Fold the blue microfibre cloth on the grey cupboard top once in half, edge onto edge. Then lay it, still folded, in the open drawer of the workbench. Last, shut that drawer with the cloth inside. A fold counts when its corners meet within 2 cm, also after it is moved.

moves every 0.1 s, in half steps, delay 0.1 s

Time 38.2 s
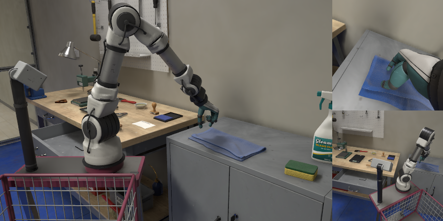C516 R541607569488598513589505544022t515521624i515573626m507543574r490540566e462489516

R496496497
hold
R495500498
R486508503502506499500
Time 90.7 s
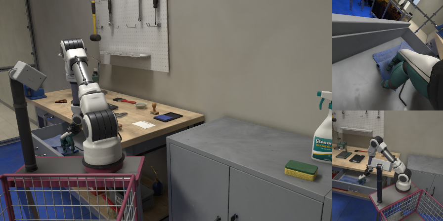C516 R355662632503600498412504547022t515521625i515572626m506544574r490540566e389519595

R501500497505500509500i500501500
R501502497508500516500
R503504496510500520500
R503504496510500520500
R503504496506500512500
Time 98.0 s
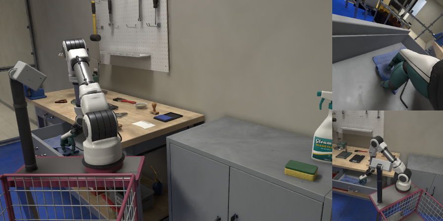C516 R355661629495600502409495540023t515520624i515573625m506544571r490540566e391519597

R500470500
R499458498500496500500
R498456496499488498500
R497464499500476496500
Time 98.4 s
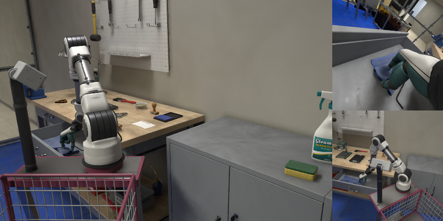C516 R355656629495600502408495538022t515521624i515573625m507544574r490540566e394516594

R496478502500460496500
R496490502499452494500e520506517
R496496502498450492500e500512513
R493498499498450492500
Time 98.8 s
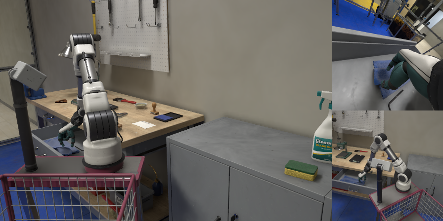C516 R355652630499600501401499510022t515521624i515573625m507544574r490540566e400513595

R496498500499448494500
R497498499500460496500
R500498500500478496500
hold
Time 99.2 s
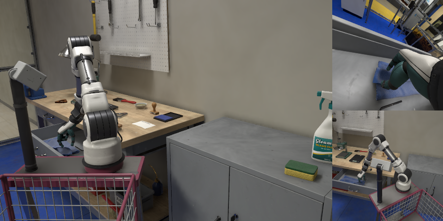C516 R354652630503600501402503479022t515521624i515573625m507544574r490540566e397516596

hold
R501498497
hold
R501500497500498500500
R500516496499488503500
R500534496498476505500
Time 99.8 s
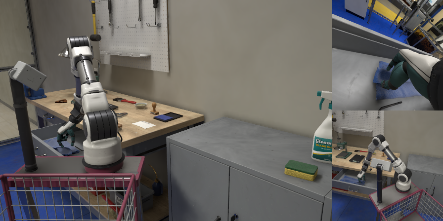C516 R354652630504600501403504477022t515521624i515573625m507544574r490540566e396517596

R500536496498480505500
R499528498501490502500
R499526498500496500500
R499522498
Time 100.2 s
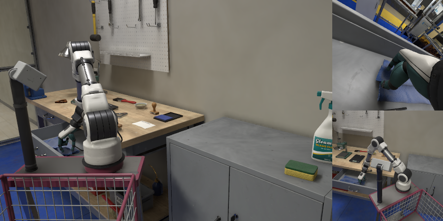C516 R354659630501600500406501465022t515521624i515573625m507544574r490540566e395523602

R501512497
hold
hold
R498500501499500503500t500505500i500496500
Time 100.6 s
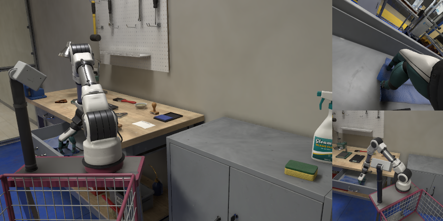C516 R354663630501600500407501464022t515521624i515573625m507544574r490540566e395525604

R497500504498500505500
Rt500505500i500496500
Rt500504500i500496500
R499500498t500504500i500496500
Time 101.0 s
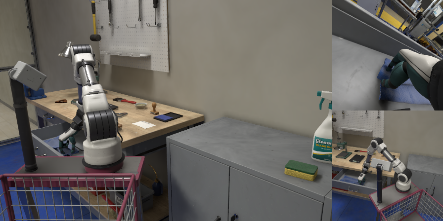C516 R354663630498600499407498464016t515525624i515570625m507544574r490540566e396526605

Rt500504500i500496500
Rt500504500i500495500
Rt500504500i500495500
Rt499504500i500495500
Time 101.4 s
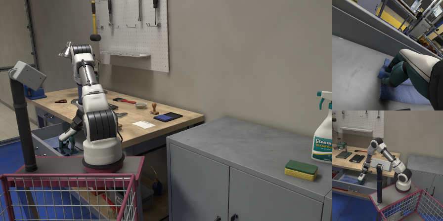C516 R354663630498600499407498464010t515530624i515566626m507544574r490540566e396527605

Rt500505500i501494500
Rt500505500i501494500
Rt500505500i501493500
Rt500506499i501492499
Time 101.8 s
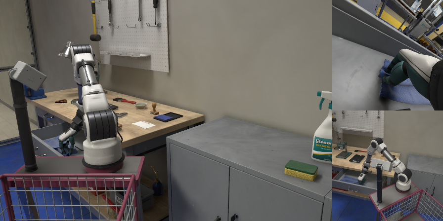C516 R354663630498600499407498464004t515534625i516561626m507544575r490540566e396526605

Rt500507499i501491499
Rt500507499i500495499
Rt501507498i501491497
Rt502519493i504479492m500500497r500501498
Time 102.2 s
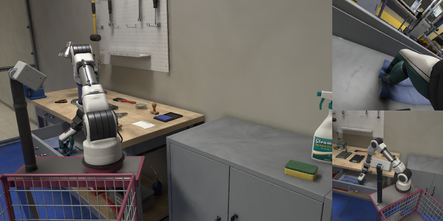C516 R354663630498600499407498464000t514536625i515559627m507544575r490540566e396526605

R500496500t504529488i506469487r500500497
R499482498502500499500t503531486i505467484m500500497r500500497
R499468498501500497500m500500497r500500497
R502456499502496495500m500500497r500500497
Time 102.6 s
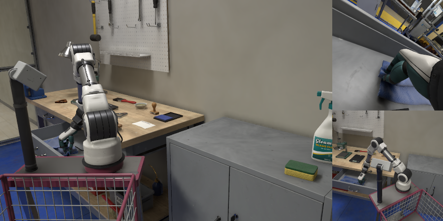C516 R354661630499600500407499464000t515537625i517556627m507544571r490540563e396525605

R503450501502492495500m500500497r500500497
R502446504503490496500m500500497r500500497
R504452503503492496500m500500497r500501497
R503468501503494496500m500500497r500501497
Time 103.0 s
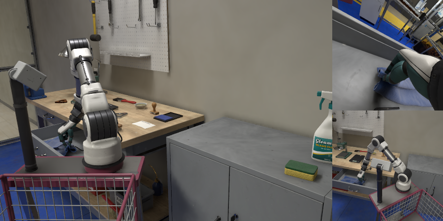C516 R354651631502600501409502460000t515537625i516556626m507544567r490540559e395519598

Rm500500497
Rr500501498
R499498498m500501498
Rr500502499
hold
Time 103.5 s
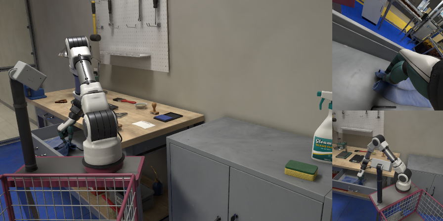C516 R355648631503600502409504458000t516537625i516556626m507545563r490543556e395517596

R501500497
R506510490498502501500
R512522483498504501500
R513528478499506503500
R513526478499506503500
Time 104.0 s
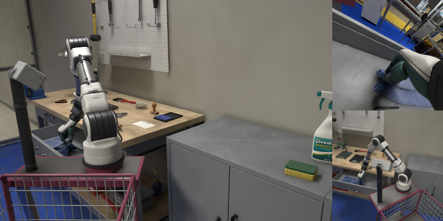C516 R356651630503600501409503459000t516537625i516556626m507545563r490543556e395518597

R514526479499504503500
R512524480499504503500
R512522480499504503500
R512520480501504502500
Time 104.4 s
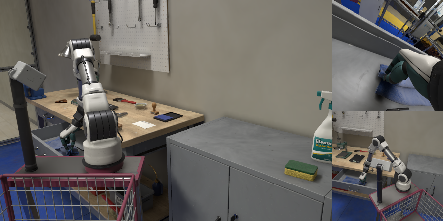C516 R358657625501600500407501463000t515537625i517556626m507545563r490543556e398520600

R513518482500502500500
R512514485
R506506490
hold
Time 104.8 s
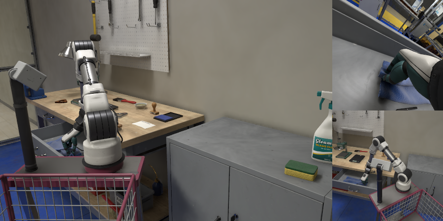C516 R361661622500600500407500464000t515537625i517556626m507545563r490543556e399522603

R499498498
hold
Rt503530486i505470485
R499496498t502519492i503481491m500500502r500499503
R499494498t500498498i500503498m500498507r500499505
Rt500486499i499517499m500497508r500497508
Rt500483500i499517499m500499507r500499506
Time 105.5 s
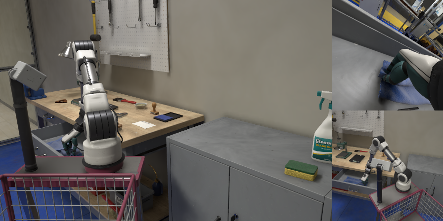C516 R361662622500600500407500464000t515536624i516557626m507544566r490543558e400522603

Rt500485500i499515499m500501505r500499505
Rt500495500i499504500m500500502
Rm500500502
R502494499i500498501
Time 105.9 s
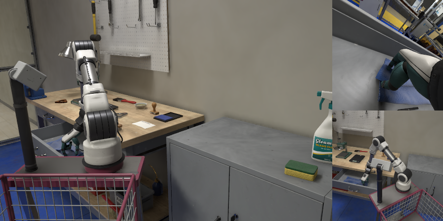C516 R361662621500600500407500464024t515519624i515575625m507543574r490541565e400521603

R502478499t500501500
R499464498t500505500i500497500m500501500
R494454501500504500500t500501500i500499500
R490452503501512497500
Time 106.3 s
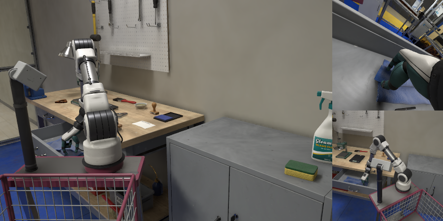C516 R361658622500600500407500464021t515522624i515572626m507543574r490541566e400519600

R485460505502528495500
R479470506501542493500
R473476509501546493500
R476480510503542492500
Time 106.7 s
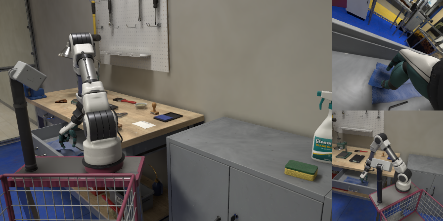C516 R359651623503600500402503478021t515522624i515572626m507544574r490541566e400512593

R487486505502526495500
hold
hold
R501500497503500501500i500498500
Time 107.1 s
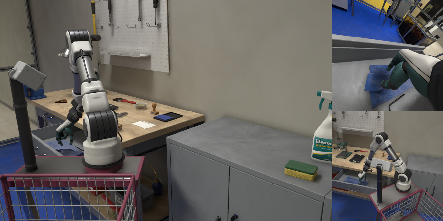C516 R355647624507600500400507502021t515522624i515572626m507544574r490541566e399509589

R512512487513500507500t500504500i500494500
R526526476523500515500
R536536468530502519500t500504500
R536538470531502518500t500499500
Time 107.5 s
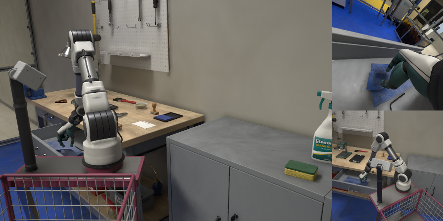C516 R358650622502600508400502503016t515524624i515567626m507544574r490541566e402510591

R535536476531504518500t500505499i501493498m500500499r500500499
R528534481527502513500t500502500i500499500m499500500r500499500
R519530488517502507500t500505499i500494498m500500499
R506524495t501511498i501490497m500500497r500500497
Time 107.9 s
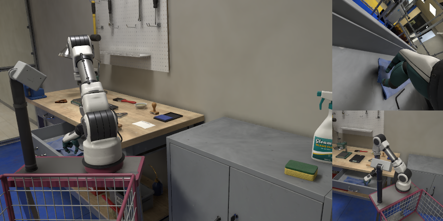C516 R364658618490595529401489504010t515528624i516563625m506544574r490540565e397517597

R501522497t500499501i500503501m500500501r500500501
R499522498r500500501
R499512498i499508502m500500502
hold
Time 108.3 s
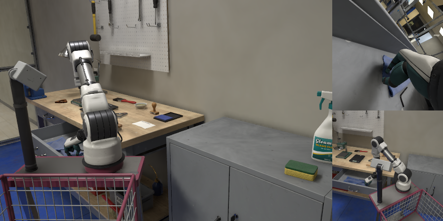C516 R365664617490594531401488504008t515530624i516563625m506544574r490540566e394523601

Ri499503500
hold
Rt500505500i500496500
R500502500i500496500
Rt500506500i500495500
R499502498t501505500i501495500
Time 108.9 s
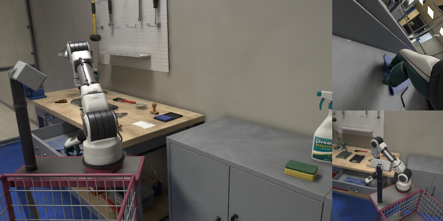C516 R365664617490594531401488504007t514531624i515563626m507544574r490540566e394523602

R499502498t501505500i501494500
Rt501505500i501494500
Rt501505500i501494500
Rt501506500i501493500
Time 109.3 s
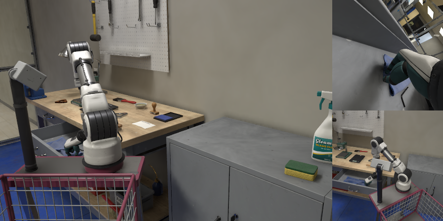C516 R365664617490594531401488504000t514536625i516559626m507544574r490540566e394523602

Rt501506500i501492499
Rt500507500i501491498
Ri500496499
Rt501507497i502490497
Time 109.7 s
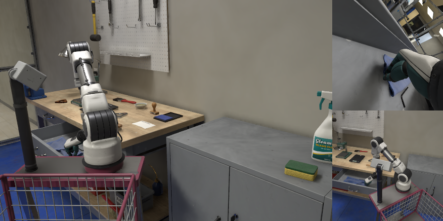C516 R365664617489594531401488504000t514540626i516556627m507544574r490540566e394523602

Rt503520493i504478492m500500498r500501498
Rt504530487i506468485m500500497r500500497
Rt504531486i506469483m500500497r500500497
Rm500500497r500500497
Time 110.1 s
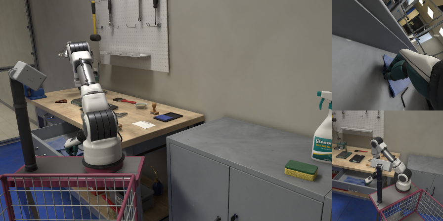C516 R365664617489594531401488504000t513543625i517551626m507544572r490540564e394523602

R501498497m500500497r500500497
R499486498496500497500m500500497r500500497
R498472501495498494500m500500497r500501497
R496462502491494491500t508522491i504478489m500500497r500501497
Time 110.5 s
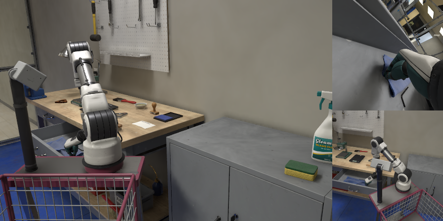C516 R365664617490595530401488504000t510545624i517549625m507544569r490540560e395522601

R493458504486488489500t508513495i501492496m500500497r500501497
R490452507480480488500t509515494i502491495m500500497r500501498e544454468
R489452510478478484500t509517493i502488493m500500497
R495468507486486489500t509520491i503484491m500500497r500501499
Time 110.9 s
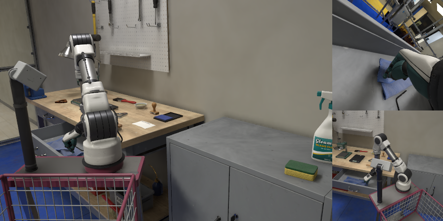C516 R364656618495598520400495496000t508551622i519540621m506546567r490542557e401513594

R499488503t509515493i502490495
Rt508511495i501493497m500499498r500501500
Rt507492503i498510504m500497502r500499504
R499498498i499510503m500497505r500498507
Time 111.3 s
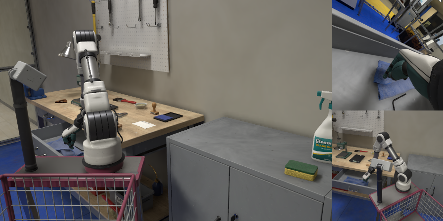C516 R364652619498599514400500490000t508552621i519540622m506547566r490543556e405510592

Rt506493503i499509502m500498506r500498507
Ri500508502m500499505r500499505
Ri500508502m500500503r500500503
Rt506496502i500508502m500500502r500500502
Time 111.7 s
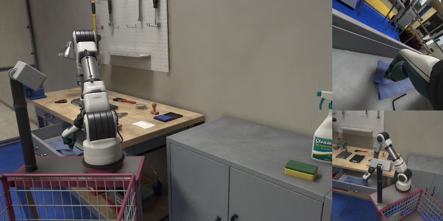C516 R364652619498599514400500490000t507547623i518543623m506544571r490541563e405510592

Ri500508502m500500502
Rt505496502i500508502
Ri500508502
Rt504495502
Ri500508502
Ri501508502
Ri501508502
Ri501508502
hold
hold
Rt503496501
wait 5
Ri501508502
Ri501508502
Ri501508502
hold
Rt502497501i501507502
hold
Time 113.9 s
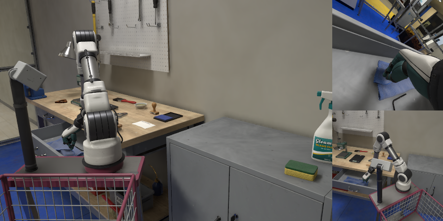C516 R364652619498599514400499490000t508544623i521546624m506543574r490541566e405510592

hold
hold
hold
hold
hold
hold
Ri500506501
hold
Ri500506501
hold
hold
hold
hold
Rt503499501
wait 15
Rt502498501
hold
hold
hold
Rt502499500
hold
hold
hold
hold
hold
hold
hold
hold
hold
hold
hold
hold
hold
hold
Ri500505501
Ri501505501
R498498501502498499500t503497501i501507501
R496500505502494499500t503488502i500515503
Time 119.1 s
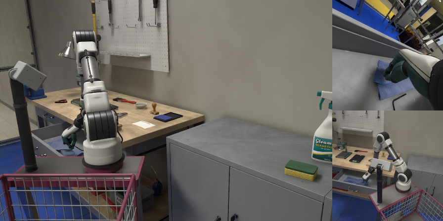C516 R364652619498599514400500490000t509543624i520547624m506543574r490541566e405510592

R495502507503492501500t502480501i498524502
R496504509504492503500t502481500i498524501
R495502507504494503500i498516498
R495502507503494501500t502495499i499506498
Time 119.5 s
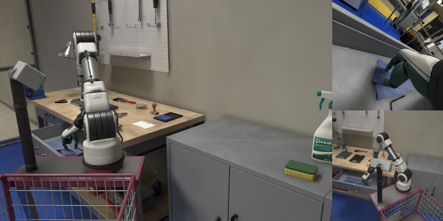C516 R363653621497599516401499485018t512523625i519570627m506543574r490541566e405511594

R495502507503492501500i498501499
R495502507504492503500t501500500
R495502507504492503500t501500500i498500500
R495504507504492503500
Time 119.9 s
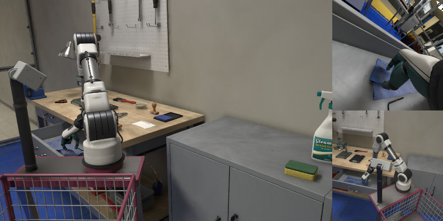C516 R361654623494598518402498480022t513521624i517573625m506543574r490541566e404513595

R495504507503494501500
R496506506503494501500t501500500i499499500
R497510504
R499516503501498502500
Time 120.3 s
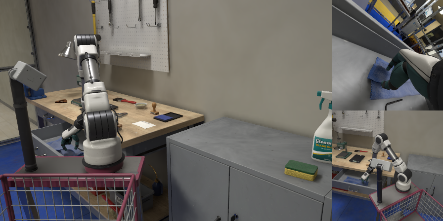C516 R361655625493598519403498475022t514521624i515573625m506543574r490541566e404514597

R498518501
R497518499
R499518498
R499518498
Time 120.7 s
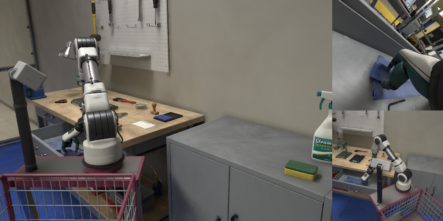C516 R360660625492598519403497474022t515521624i515572625m506543574r490541566e403518601

R500514500
hold
hold
Rt501498500i500502500
Rt501491500i500510500
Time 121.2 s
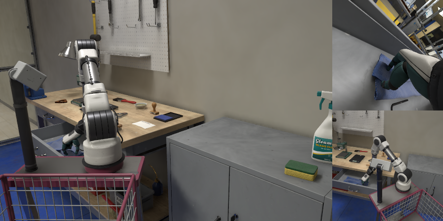C516 R360662625492598519403497475022t515521624i515573625m506543574r490541566e403520603

Rt500492500i500512500
Ri500510500
Ri500506499
R499496498
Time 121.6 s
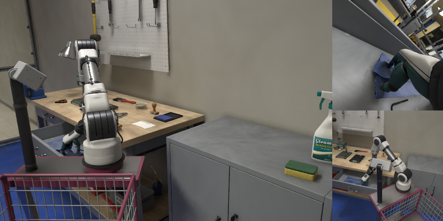C516 R360662625492598519403497475036t515513624i515584625m506543574r490541566e403520603

Ri500501500
Ri500498500
Ri500496500
Rt500505500i500495500
Rt501511499i501490500m500500497r500500498
